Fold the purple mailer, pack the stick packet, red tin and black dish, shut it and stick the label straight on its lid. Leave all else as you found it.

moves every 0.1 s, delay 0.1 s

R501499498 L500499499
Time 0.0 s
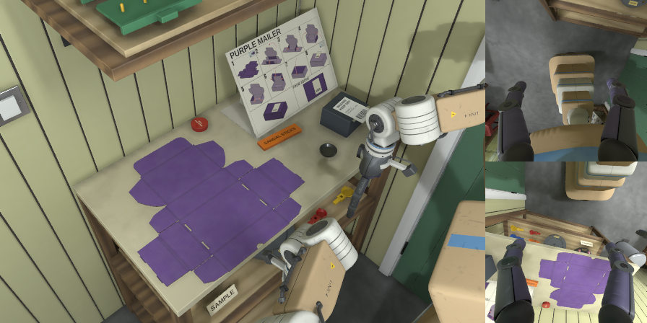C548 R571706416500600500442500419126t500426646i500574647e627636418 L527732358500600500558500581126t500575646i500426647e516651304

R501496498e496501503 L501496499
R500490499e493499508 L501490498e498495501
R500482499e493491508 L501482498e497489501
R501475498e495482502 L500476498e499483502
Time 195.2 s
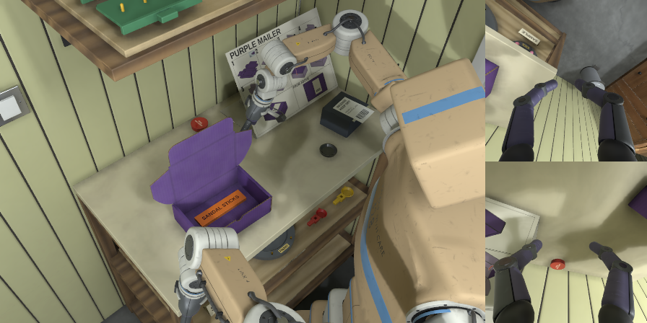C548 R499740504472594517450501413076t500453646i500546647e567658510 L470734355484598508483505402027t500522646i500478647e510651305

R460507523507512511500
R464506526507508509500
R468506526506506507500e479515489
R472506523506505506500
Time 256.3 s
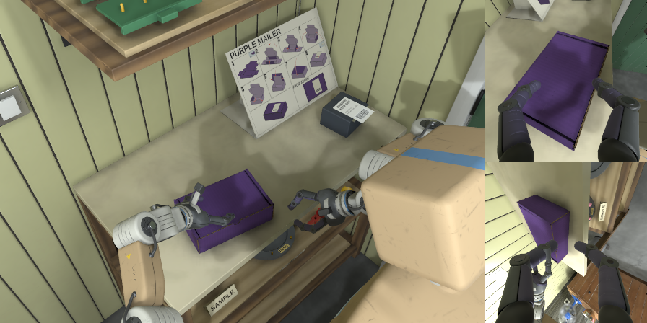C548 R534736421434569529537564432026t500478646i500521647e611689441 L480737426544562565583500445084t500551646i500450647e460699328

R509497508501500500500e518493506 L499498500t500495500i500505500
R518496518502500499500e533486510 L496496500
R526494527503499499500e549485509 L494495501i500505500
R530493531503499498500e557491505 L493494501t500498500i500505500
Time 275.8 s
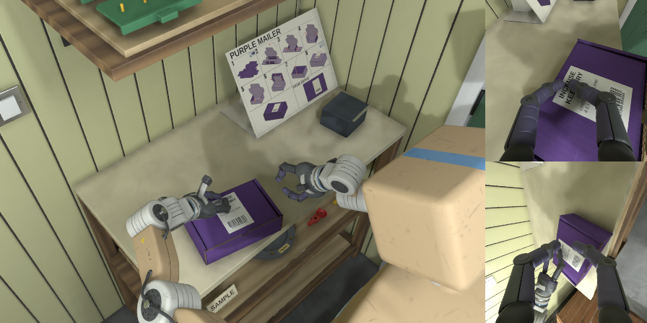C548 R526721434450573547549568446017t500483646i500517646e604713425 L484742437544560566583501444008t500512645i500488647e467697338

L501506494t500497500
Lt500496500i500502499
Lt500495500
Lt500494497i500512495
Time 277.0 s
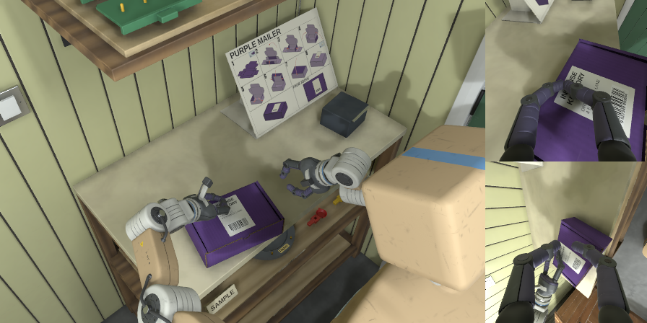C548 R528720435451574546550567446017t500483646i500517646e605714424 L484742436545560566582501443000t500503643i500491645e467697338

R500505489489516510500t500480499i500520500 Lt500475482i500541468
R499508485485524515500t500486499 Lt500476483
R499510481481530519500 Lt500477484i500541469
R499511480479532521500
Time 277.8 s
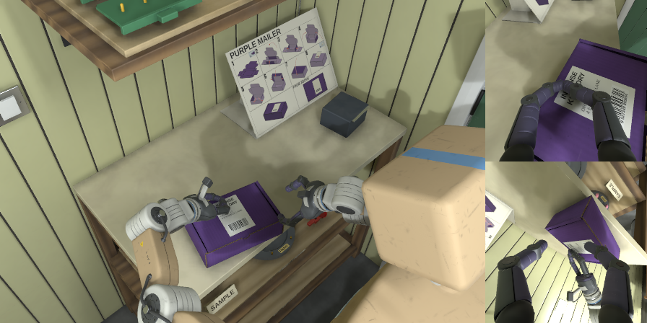C548 R527728422451573547467534412059t500462646i500537646e604710428 L484742436545560566582501443000t500501642i500492645e467697338

R501509479477533522500e493494501 Lt500483488i500534476
R500509481479530520500 Lt500489493i500527484
R498510483482526516500 Lt500495496i500518490
R492513486489518509500 Lt500501499i500509496
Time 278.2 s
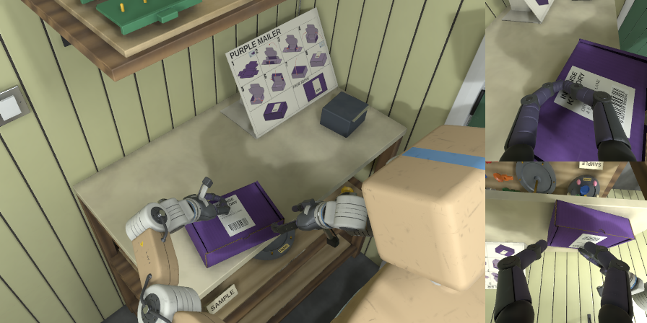C548 R526732415451573547426494432059t500462646i500538646e600706428 L484742436545561566582501443000t500502642i500492645e467697338

R486518488496511503500 Lt500507502i500498501
R479524486502508498500 Lt500495497i500514493
R473529485506508495500 Lt500482489i500530480
R471530486508507495500 Lt500475483i500538470
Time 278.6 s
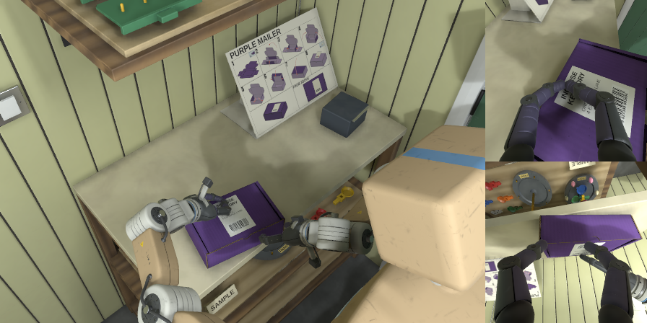C548 R519741409457573553416490447059t500462646i500538646e592708422 L484742436545561566582501443000t500504642i500493644e467697338

R474528488508506495500 Lt500477485i500538471
R482522493505504497500
R490515500502501499500 Lt500478486
R493509508501500500500 Li500539471
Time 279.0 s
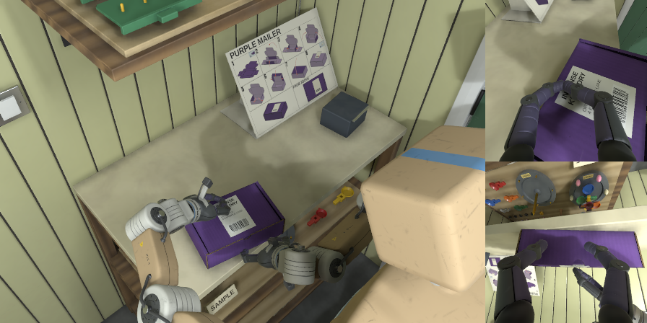C548 R509752406467570563411500454059t500462646i500538646e581711408 L484742436545561566582501443000t500502640i500493644e467697338

R495506512
R497502508
R500501506 Lt500478486i500540470
Lt500478486
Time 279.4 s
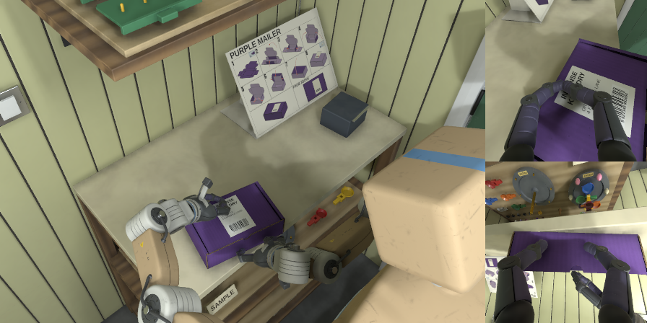C548 R507755408466570563412500453058t500462646i500536645e582713406 L484742436545561566582501443000t500501641i500492644e467697338

Ri500502502
Ri500502502 Lt500478485
Ri500503502
R500500506i500503502
R499500509 L502504496
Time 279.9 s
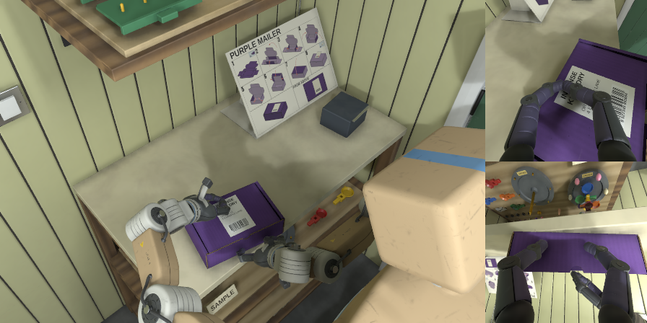C548 R507755408465570563412499452058t500462646i500536645e582714406 L484742436545561566582501443000t500501641i500492644e467697338

R497500512501500499500i500503502 L503504494498501500500i500541469
R496500515i500503503 L505505493498502500500
R495500517500500500500 L507505491498503500500t500480486i500543467
R495500519501500501500i500504503 L508506489t500484488
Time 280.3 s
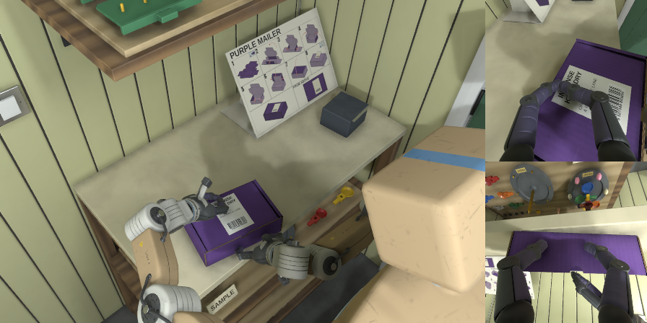C548 R506755410465570562413500450059t500461646i500536646e583714406 L484742436545560566582501443000t500494638i500487647e467697338

R495500520501500501500t500501501 L508506488t500494495i500541473
R495500521501500500500i500506503 L509507487497503500500t500503502i500537479
R495500519t500502501 Lt500512508i500531484
Lt500500501i500552468
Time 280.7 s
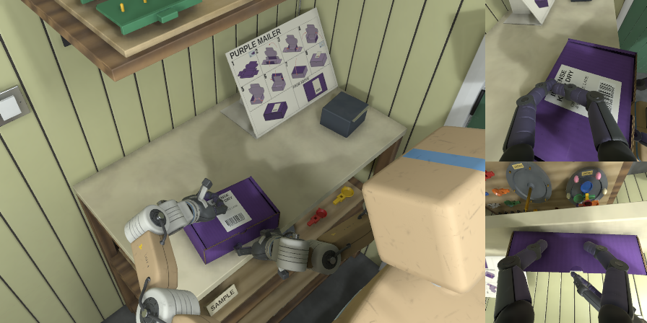C548 R505755413463571560415500447058t500461646i500536646e585716407 L484741435545560567581504442000t500489636i500474651e466698337

Ri500506502 Lt500489492i500563456
R501499500500500500500 L501499500500500500500
Ri500506502 Lt500495496
Lt500500501i500554460
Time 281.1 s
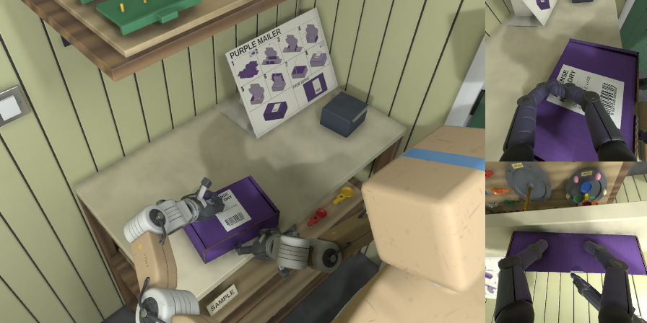C548 R505754413462571559416500446060t500461646i500538648e586716407 L483741437544559568582506443000t500485631i500482649e466698337

Li500552461
L507502494i500551462
Lt500499501i500550463
R499499507501502501500 L509506491496502499500t500503504i500544471
R498500512502504502500t500502499i500504500 L514512486493504497500t500508507i500537479
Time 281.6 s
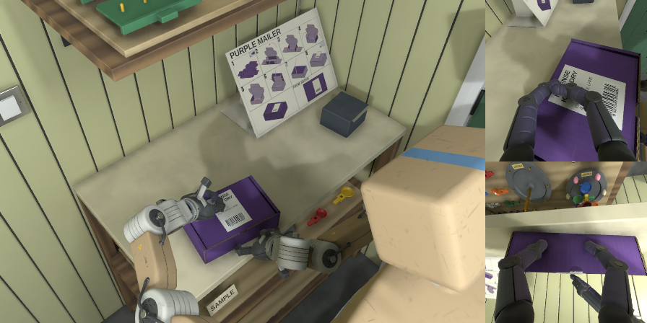C548 R505755413462571559416500446061t500461647i500539648e586716407 L483740436544559568582505443000t500486631i500482649e466698336

R497500516503505502500 L515514483492504497500t500512509i500529486
R495499519502503502500 L513512483493504498500t500514508i500525490
R494499521501502501500i500501502 L510512485t500498499i500549476
R494499522501502501500t500501500i500499501 L508512486t500482488i500570457
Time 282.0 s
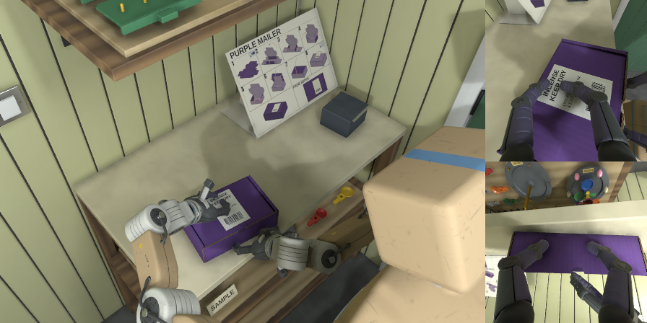C548 R504755415462570560416500446061t500464645i500542646e586716407 L486741434546560565580502440021t500499641i500462652e466698337

R494499522501502501500t500503500i500492500 L508512486495502498500t500481487i500574455
R493498524t500507500i500486500 L510512484494503498500t500491493i500574454
R492498525502503502500t500509500i500483500 L513512483t500501501
R502499499500500500500t500509499i500483500 L502499500500500500500t500503503
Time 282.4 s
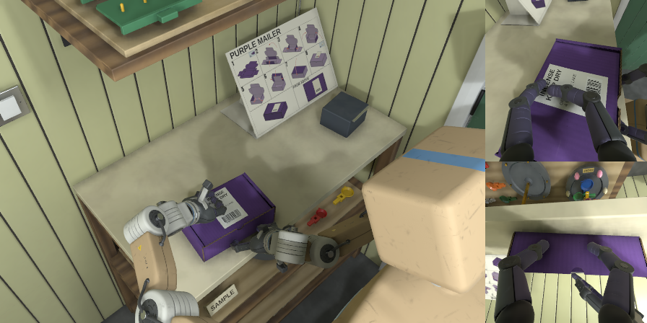C548 R503755417460571559418501443059t500465645i500541644e587717407 L484741434546560566580504440008t500481629i500457652e466698336

Ri500483500 Li500580454
Ri500490499 Lt500495502i500553463
Ri500495500 Lt500493502i500550464
L502497498
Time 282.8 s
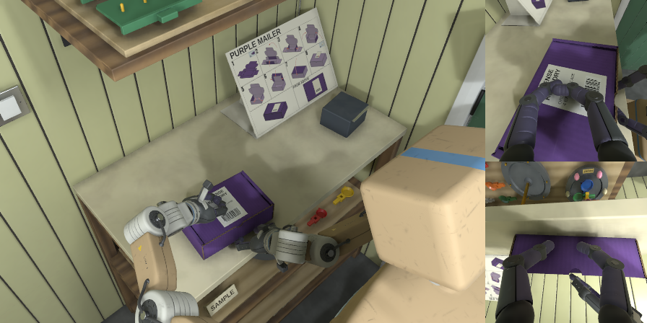C548 R503755417461571558418501443034t500473644i500524644e588718407 L484742435546559566580504440000t500488631i500486647e466699336

Rt500489502i500514503 Lt500496502i500546468
Lt500505508i500533484
Ri500512501 Lt500508509i500527488
Lt500512511i500518494
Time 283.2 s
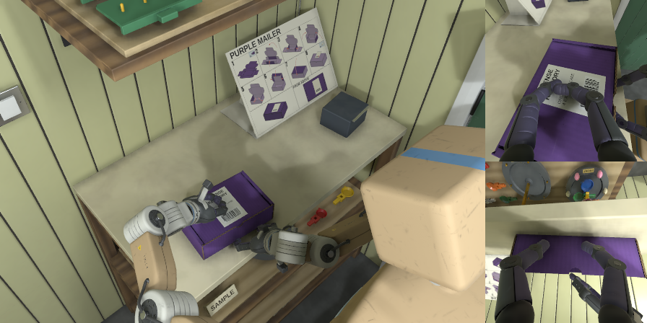C548 R503755417461571559417501444054t500463646i500534647e587717407 L484741434546560566580504440000t500490633i500485649e466699336

Lt500514511i500510498
Ri500501500 Lt500513509i500508498
hold
Lt500500501i500509496
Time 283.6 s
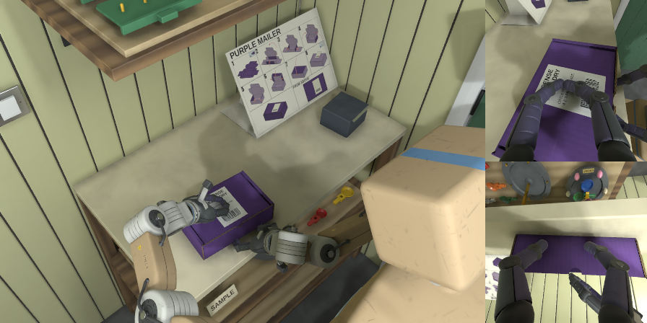C548 R503755417461571559417501444059t500462646i500537646e587717407 L484741434546560566580504440000t500504644i500491649e466699336

Lt500501500i500504498
Lt500499499i500507497
Lt500498499i500508497
R504496499500500501500 L501497499499499500500t500499499i500506497
R508493498501500502500 L500495498498498499500t500505500i500500498
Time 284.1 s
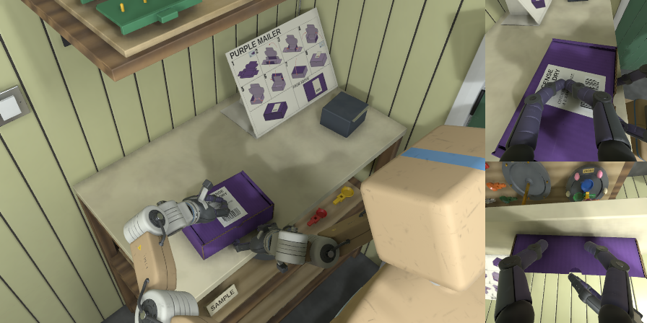C548 R504755417461571559417501444059t500462646i500537646e587717407 L484741434546560566580504441000t500505644i500493648e466699336

R512491498502499503500 L499493498498497499500t500511501i500493499
R516489498502498504500 L498492499497497499500t500511501i500490500
R518486501501498504500 L499493499497498499500i500492501
R519484506500498503500 L500495499i500496500
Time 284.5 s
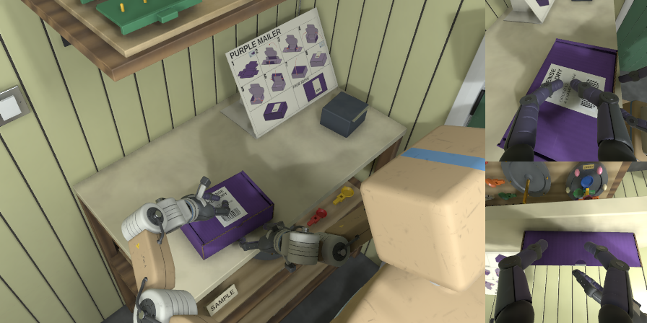C548 R508751416456567559419498442059t500462646i500537646e590715413 L483739434544561565583500444013t500516645i500486647e465698336

R522480513500497503500 L502497498
R528473520500496504500 L504498496
R533469525499496504500 L506499495t500499501
R536467529499496504500 L506499495500501500500i500501499
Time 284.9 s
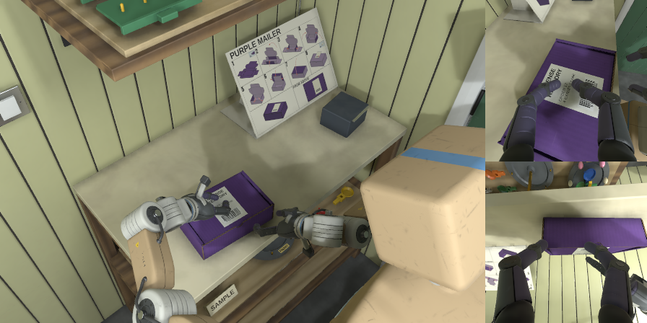C548 R518742422450565557422494438059t500462646i500537646e599711424 L483738433544562565583499444017t500517645i500484647e465697336

R535469529500496504500e546507510 L506499495
R530474525500497504500e537511501 L505500495
R520482516500498502500e523511496 L504499496
R509491507
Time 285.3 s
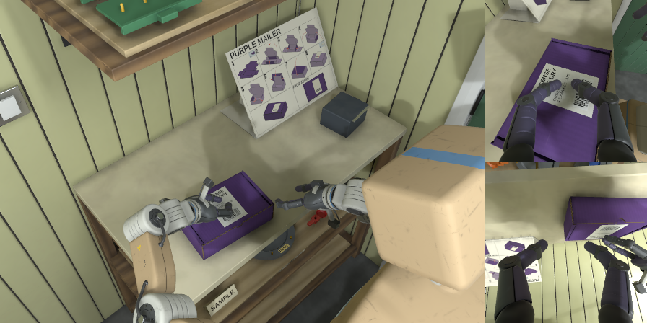C548 R531730433443564552426488433059t500462646i500537646e618713429 L485739432545562565582499443015t500516646i500485646e465699334

hold
hold
R501499499
hold
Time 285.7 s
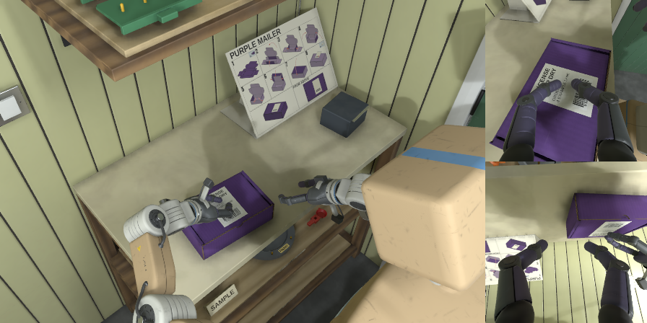C548 R532729435443563552426489433059t500462646i500537646e620714429 L485739432545562565582499443015t500516646i500485646e465699334

hold
L499499499
R502499498
hold
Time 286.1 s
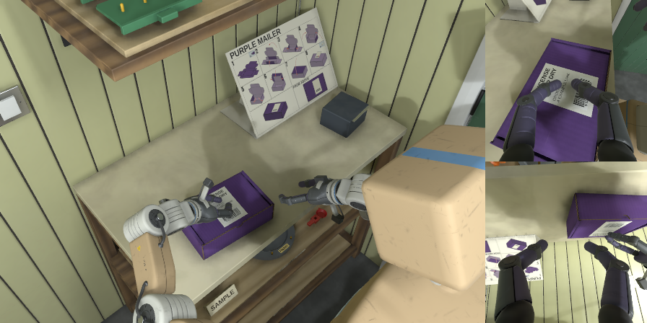C548 R532729435443563552426489433059t500462646i500537646e620714429 L485739432545562565582499443015t500516646i500485646e465699334

R501498498 L501498499
hold
hold
L501501500501502502500
L501505500503504504500
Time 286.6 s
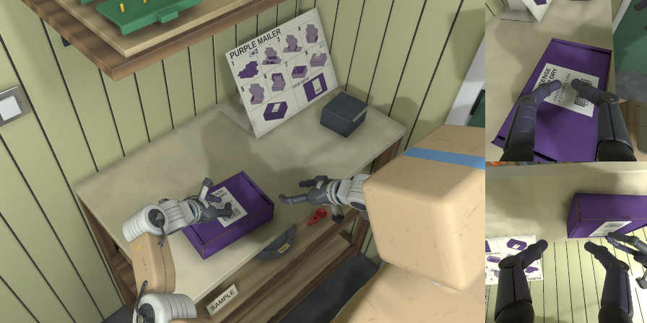C548 R532729435443563552426489433059t500462646i500537646e620714429 L485739432545562564582500443015t500516646i500485646e465699334

L501507500503504504500
L501508499
L501506499
L501506498
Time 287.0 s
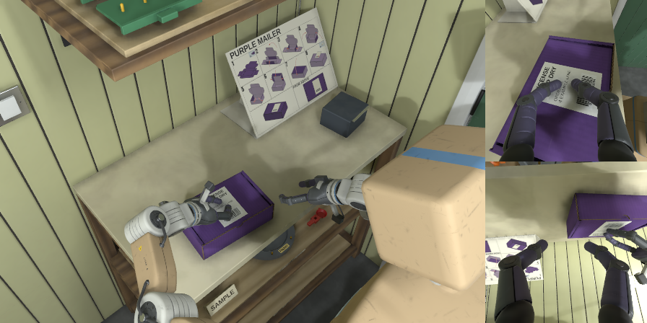C548 R532729435443563552426489433059t500462646i500537646e620714429 L485742433545562564580505440014t500516646i500485646e465699335

hold
hold
L500503499
L500499498
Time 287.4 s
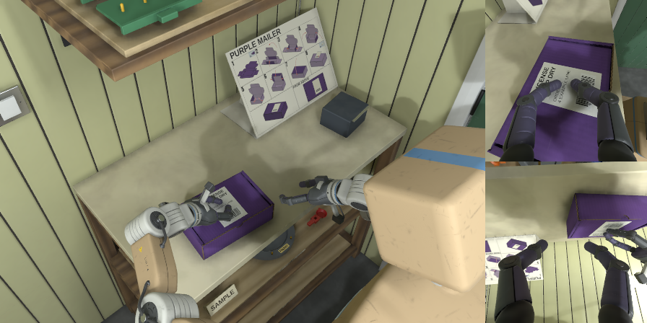C548 R532729434443563552426489433059t500462646i500537646e620714429 L485742433546561565580504440014t500515645i500485646e465699335

L500495497
L502491496t500501501
L505492493
L507499490500500500500
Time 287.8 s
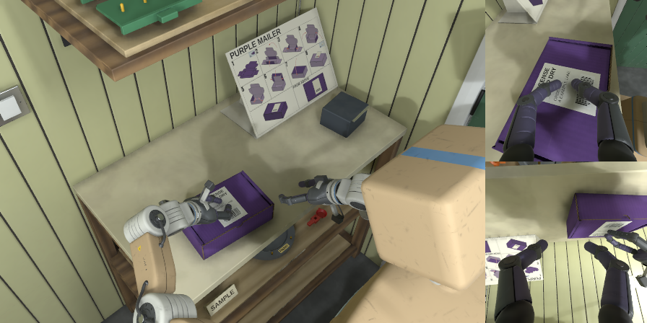C548 R532729435443563552426489433059t500462646i500537646e620714429 L485740432545562564580504440015t500516646i500485646e465699335

L506504492
L503507496
L501506498t500499499
L501506498
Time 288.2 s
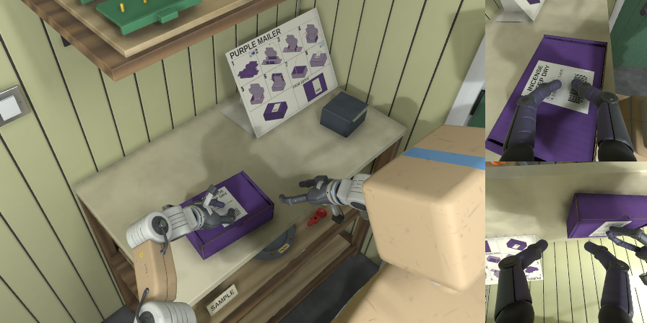C548 R532729435443563552426489433059t500462646i500537646e620714429 L487742430545562564580504440015t500516646i500485646e465702332

L500506499
hold
L499502499t500501501
L500499498
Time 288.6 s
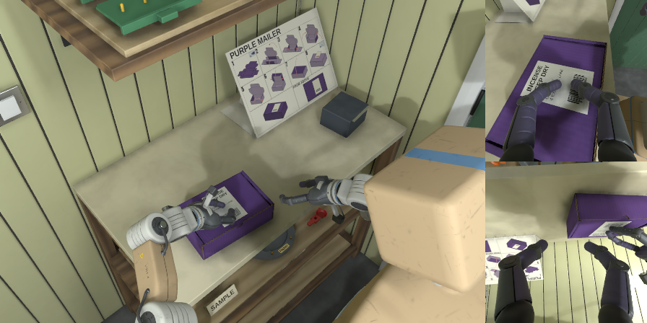C548 R532729434443563552426489433059t500462646i500537646e620714429 L487742430546561565580504440014t500516645i500485646e465702332

L501495497
L502491496
L505492492
L509498488
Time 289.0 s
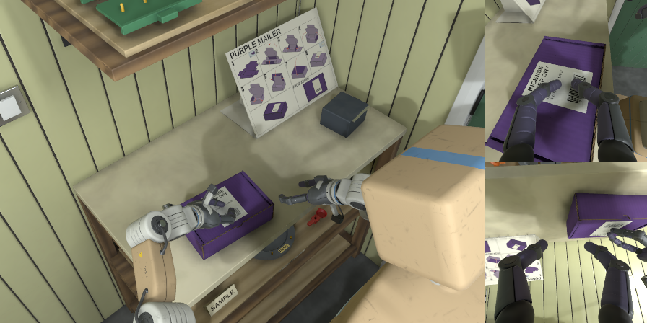C548 R532729435443563552426489433059t500462646i500537646e620714429 L487740429545562564580504440015t500516646i500485646e464702332

L507504490
L503507495
L501507499
L501506499
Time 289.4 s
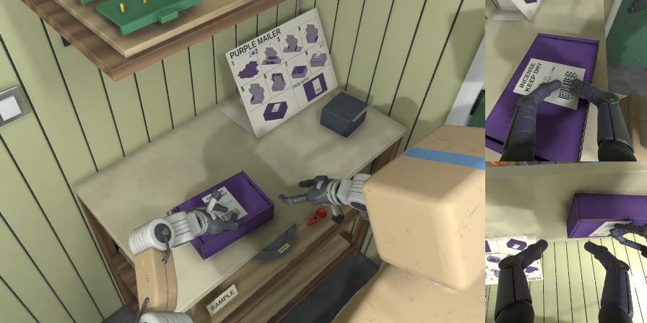C548 R532729435443563552426489433059t500462646i500537646e620714429 L489742426545562564580504440015t500516646i500485646e464705328

L501506499
hold
hold
L500497499t500512501i500490501
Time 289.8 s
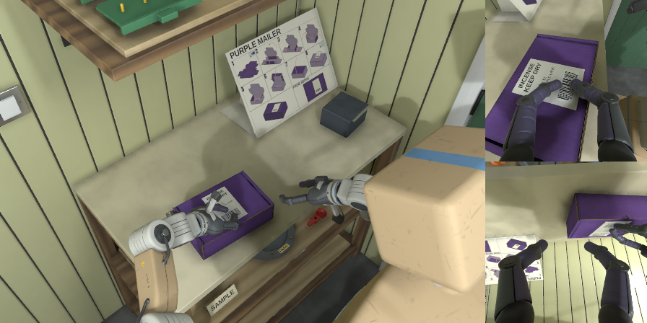C548 R532729434443563552426489433059t500462646i500537646e620714429 L490742426546561565580504440014t500515645i500485646e464706328

L500489499t500527500i500478500
L497480497t500530499i500479500
L492475492t500513499
L479474484500499499500t500499500
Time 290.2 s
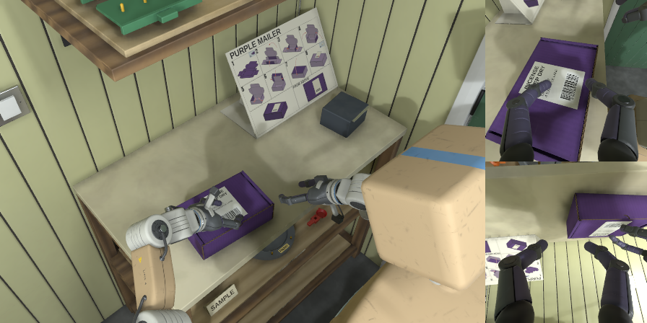C548 R532729435443563552426489433059t500462646i500537646e620714429 L488737425545562564580504440061t500543646i500466647e463704329

L465474476499499498500e475476483
L456475470498499498500e469466474
L452476468498498498500e470463471
L456479470e477467476
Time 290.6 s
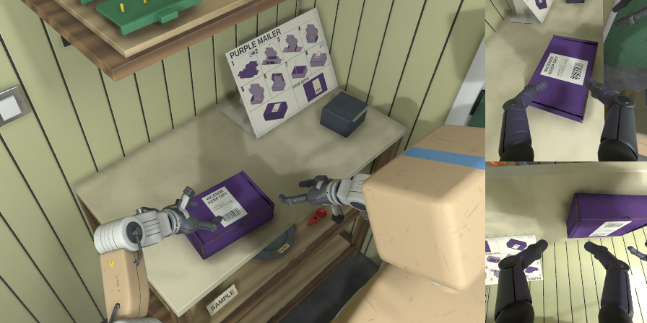C548 R532729435443563552426489433059t500462646i500537646e620714429 L473727415545562564581502442060t500539646i500462647e454695321

L465484476499499498500e486475483
L481490487e494485493
hold
L501498499
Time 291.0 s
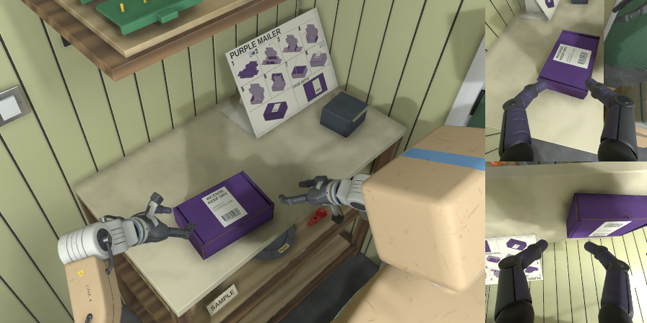C548 R532729434443563552426489433059t500462646i500537646e620714429 L460722407545561565582499443060t500538646i500462647e447685312

hold
hold
hold
hold
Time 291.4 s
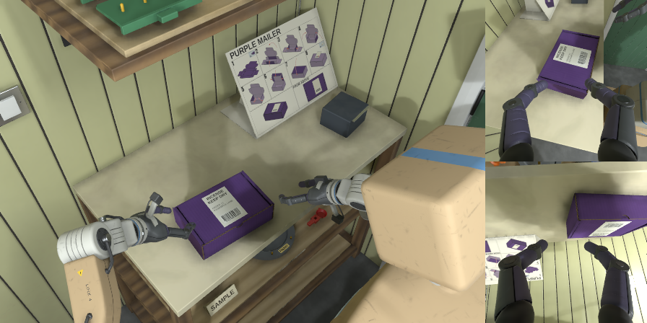C548 R532729434443563552426489433059t500462646i500537646e620714429 L460722407545562564582499443060t500538646i500462647e447685312

hold
hold
hold
hold
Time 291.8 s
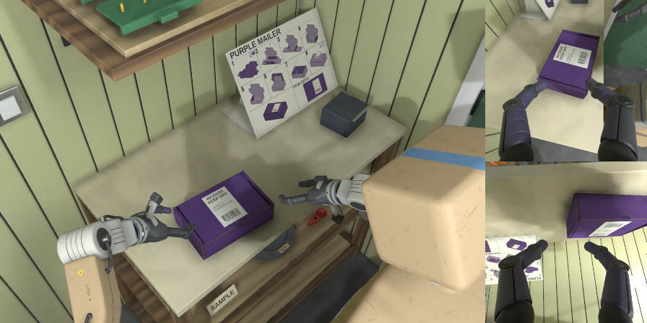C548 R532729435443563552426489433059t500462646i500537646e620714429 L460722407545562564582499443060t500538646i500462647e447685312

done
